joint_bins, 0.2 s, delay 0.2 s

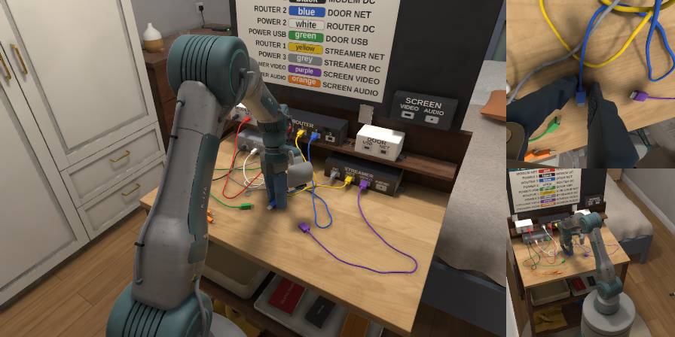R joints -3 31 101 -9 60 -136, 531 -10 15, -20 -15 -97, -56 -79 24, 24. Torso joints 22. Base. Camera -169 -275 645, 74 37 -56, 41 -91 -5

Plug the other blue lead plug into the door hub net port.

127 126 131 125 124 120 68 128 128 128 128
